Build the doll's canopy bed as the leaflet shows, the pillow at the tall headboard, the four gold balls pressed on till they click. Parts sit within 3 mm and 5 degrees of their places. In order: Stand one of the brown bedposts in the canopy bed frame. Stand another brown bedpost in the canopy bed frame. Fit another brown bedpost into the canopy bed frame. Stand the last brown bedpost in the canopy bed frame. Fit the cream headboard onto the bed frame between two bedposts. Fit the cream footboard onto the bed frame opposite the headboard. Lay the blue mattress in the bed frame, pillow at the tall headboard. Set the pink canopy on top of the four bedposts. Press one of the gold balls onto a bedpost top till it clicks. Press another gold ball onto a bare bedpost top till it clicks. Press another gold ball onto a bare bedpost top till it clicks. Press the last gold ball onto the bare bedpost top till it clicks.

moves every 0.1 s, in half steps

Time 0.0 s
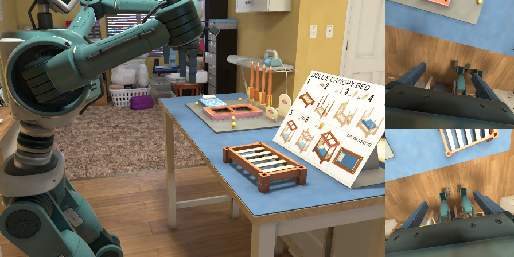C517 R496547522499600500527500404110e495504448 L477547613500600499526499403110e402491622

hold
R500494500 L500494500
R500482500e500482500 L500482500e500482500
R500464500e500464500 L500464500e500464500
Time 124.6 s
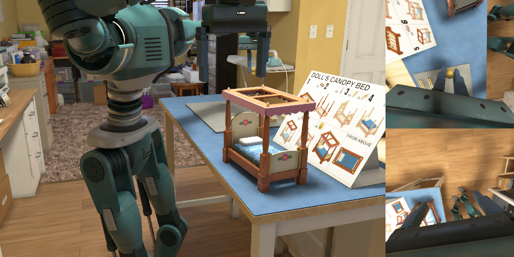C517 R521529419500600500407500463110e450497410 L555550577500600501402500518018e532510649

L450494398
L450494400
L450492400498498501500
L450492398e557472403
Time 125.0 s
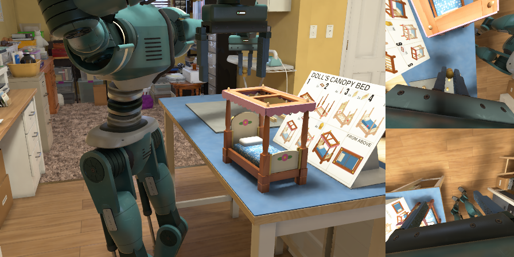C517 R521529419500600500407500463110e450497410 L544549556500600501401500516018e547506632

L451492396498498499500
L450492398
L450492400
L450494400499498502500
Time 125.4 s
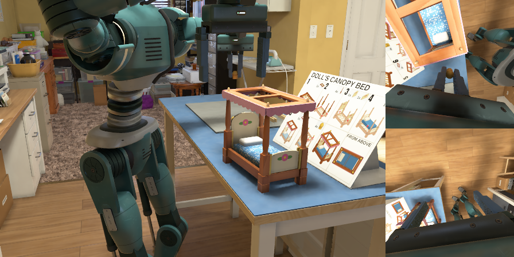C517 R521529419500600500407500463110e450497410 L533547534500600501401500515018e556500608

L455494405e512476391
L470496440498498499500e503484433
L489498479e500494477
hold
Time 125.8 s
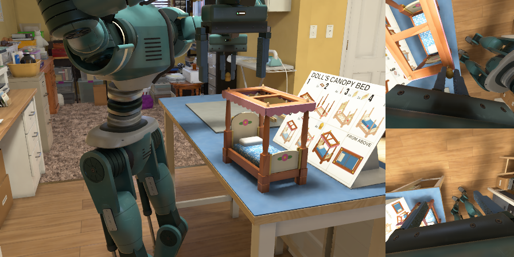C517 R521529419500600501407500463110e450497410 L527547524500600501401500514018e557497592

hold
hold
hold
L502512501
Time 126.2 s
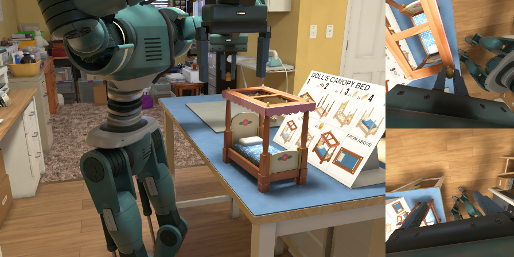C517 R521529419500600501407500463110e450497410 L528547524500600500401500514018e557497593

L504522501
L504524499
L502522501
L500520500
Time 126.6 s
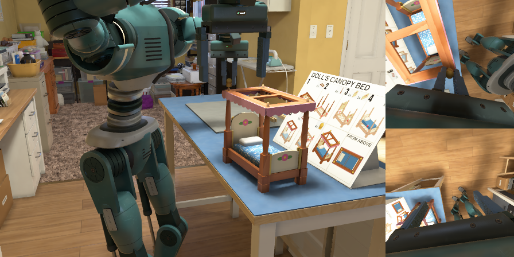C517 R521529419500600501407500463110e450497410 L528552524500600500401500514018e558500593

L500518500
L500512500
hold
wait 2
L500506500
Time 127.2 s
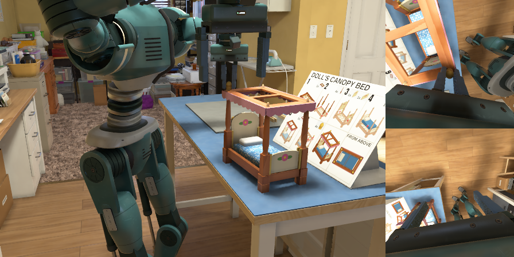C517 R521529419500600501407500463110e450497410 L528554524500600500401500514018e558501593

L500514500
L500522500
L499528502
L501526502
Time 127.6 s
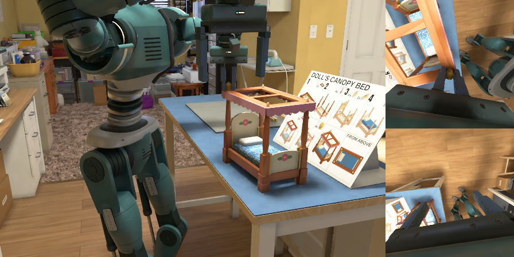C517 R521529419500600501407500463110e450497410 L528556524500600500401500514019e558502593

hold
hold
hold
L502510501
L502504501
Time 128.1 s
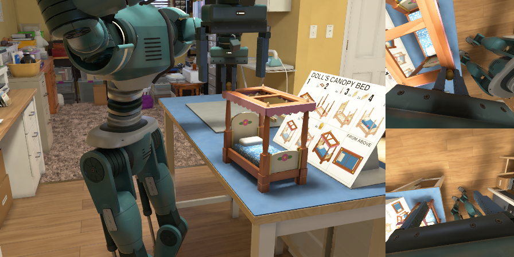C517 R521529419500600501407500463110e450497410 L528556524500600500401500514018e558503593

L500498500
L499494502
L499492502
hold
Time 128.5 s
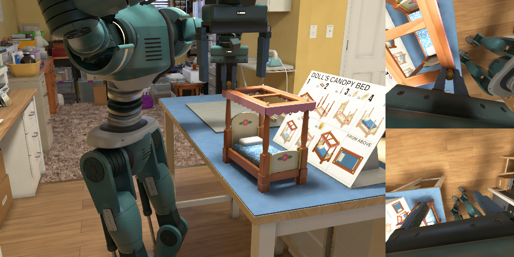C517 R521529419500600501407500463110e450497410 L528555524500600500401500514018e558502593

hold
hold
L500504500
L500506500500500500514
L500506500
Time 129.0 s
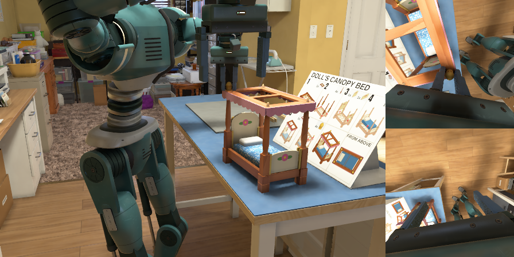C517 R521529419500600501407500463110e450497410 L528555524500600500401500514027e558503593

hold
hold
L500494500
L503462503
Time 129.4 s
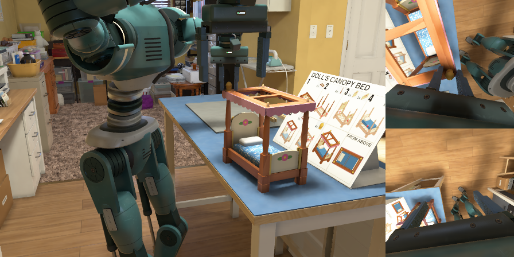C517 R521529419500600501407500463110e450497410 L528555524500600500401500514032e558503593

L510432511500500500506
L533438540500502500500e490472553
L553466572
L556498593502504501500
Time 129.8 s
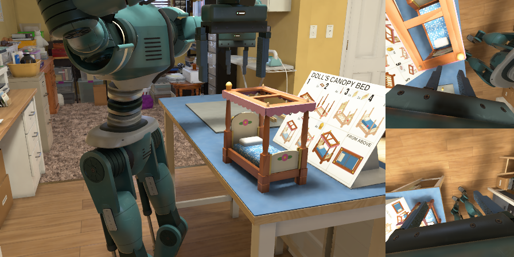C517 R521529419500600501407500463110e450497410 L536544534500600500401500515038e556498603

L545522597
L527546594500504500500
L511562592500504500500
L501570589
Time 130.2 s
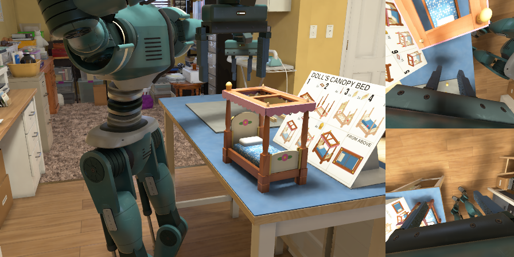C517 R521529419500600501407500463110e450497410 L542554554500600500402500518038e550507626

L502574587502504501500
L502574587
L500574587500504500500
L499572589
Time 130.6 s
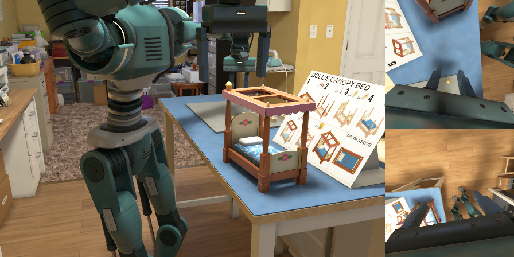C517 R521529419500600501407500463110e450497410 L542570573499600500402499521038e537515645

L499572589501504498500
L500572587
L502572587502502501500
L502572587502502501500
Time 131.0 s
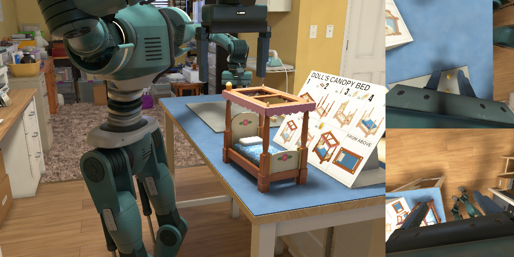C517 R521529419500600501407500463110e450497410 L543586592500600500403500522038e518516659

L502572587500504500500
L502572587500504500500
L501566581e449492520
L499542551500502500500e470498511
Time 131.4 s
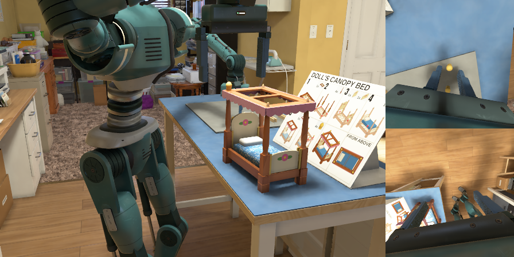C517 R521530419500600501407500463110e450497410 L543601609499600500403499525038e505514665

L499514518e488500505
L502500501e500498500
Le502500501
L500500500
hold
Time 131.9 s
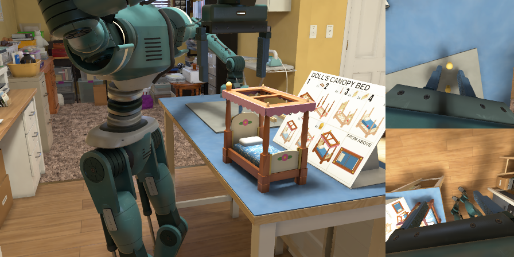C517 R521529419500600501407500463110e450497410 L543601610500600500403500525038e504514665

L500504500
L500522500
L499544502
L501552502
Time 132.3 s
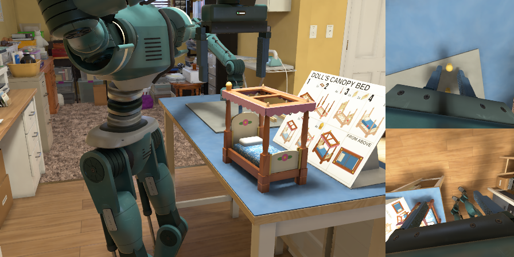C517 R521529419500600501407500463110e450497410 L543606610499600500403499525038e506515664

L500548500
L500528500
L500510500
hold
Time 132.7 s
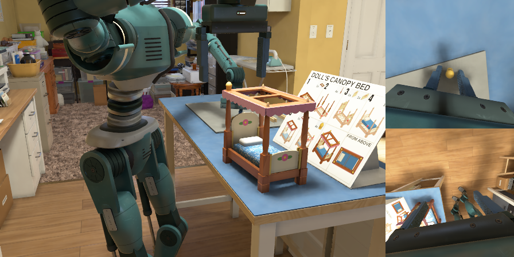C517 R521529419500600501407500463110e450497410 L543613610500600500403500525038e510516663

L500500500501500498462
L500500500
L500500500500500500500
hold
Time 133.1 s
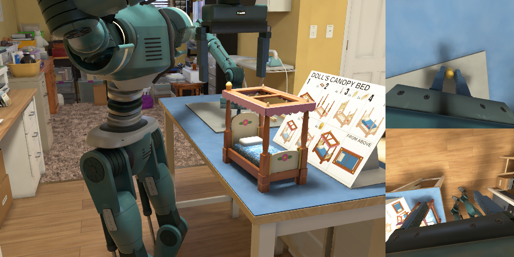C517 R521529419500600501407500463110e450497410 L543613610500600500403500525019e509516663

hold
hold
hold
hold
L502462494
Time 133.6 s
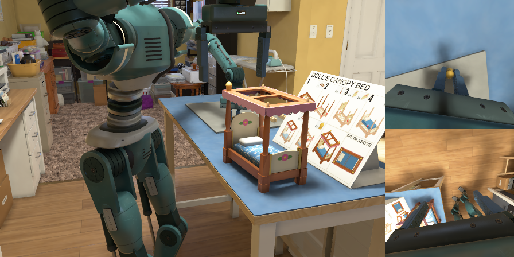C517 R521529419500600501407500463110e450497410 L543612610500600500403500525018e510516663

L503424482500498500500
L508414455
L515422427500498500500
L519428414500496500500
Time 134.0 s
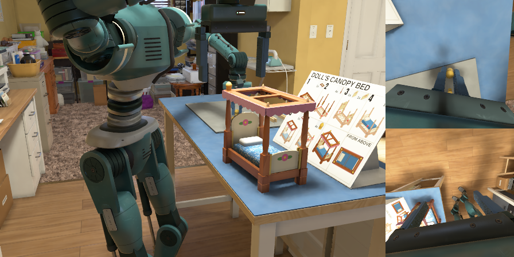C517 R521529419500600501407500463110e450497410 L545594599501600500403500524018e510516663

L517430411
L517428411500496500500
L517428411e586496448
L517428411500496500500e587488438
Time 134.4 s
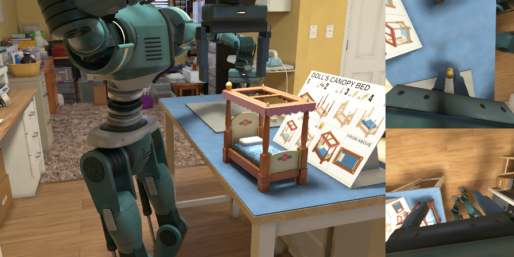C517 R521529419500600500407500463110e450497410 L549579580501600500402500521018e526517654

L517428411e584484431
L517430411499496502500e576478425
L517428411
L519428412500496500500
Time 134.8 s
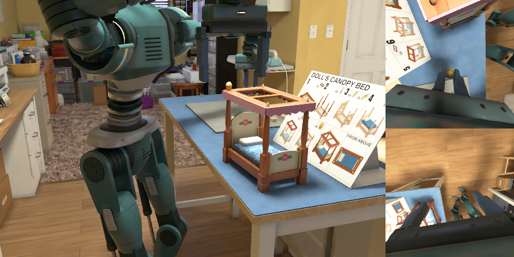C517 R521529419500600500407500463110e450497410 L552564561500600501402500519018e543512638

L517430411
L517430411500496500500
L517432413
L518448418499496498500
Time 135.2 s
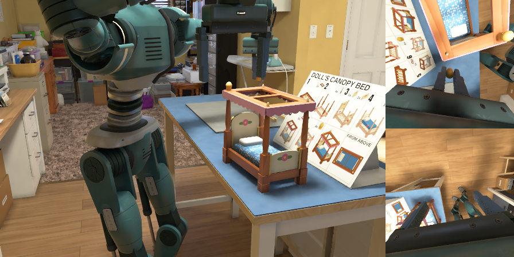C517 R521529419500600500407500463110e450497410 L555549543500600501401499516018e553505619

L515468427e521476429
L508486455e510482455
hold
hold
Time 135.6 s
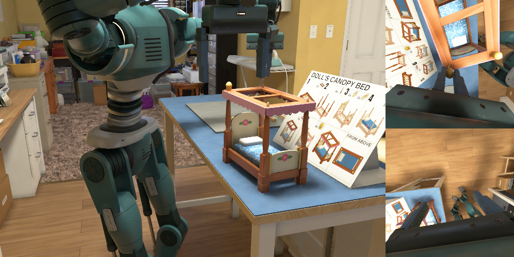C517 R521530419500600501407500463110e450497410 L557546535500600501401500515018e556502609

L501500502
hold
hold
L502512501
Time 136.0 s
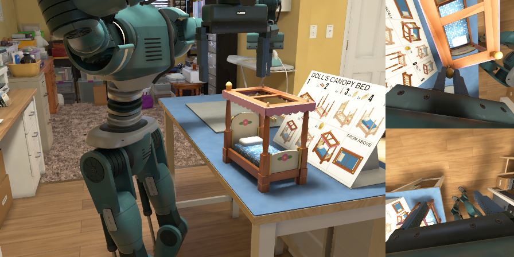C517 R521529419500600501407500463110e450497410 L557546535501600501401500515018e556502609

L503524503
L503528503
L501524502
L500520500
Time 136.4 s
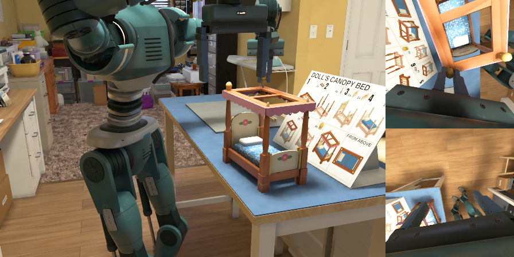C517 R521529419500600501407500463110e450497410 L557552535501600501401500515018e556504610

L500518500
L500512500
hold
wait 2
L500508500
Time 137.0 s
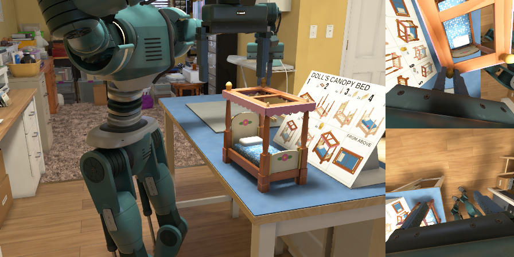C517 R521529419500600501407500463110e450497410 L557554535501600500401500515018e556506610

L500516500
L499522502
L499528502
L499528502
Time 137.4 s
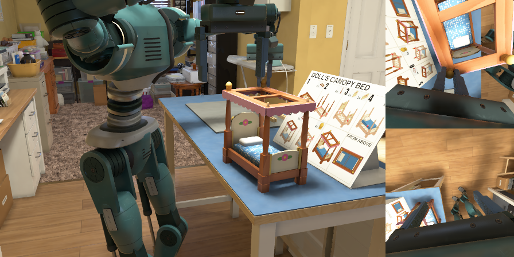C517 R521529419500600501407500463110e450497410 L557555535501600500401501515019e556506610

L500522500501500502500
hold
hold
L501510502
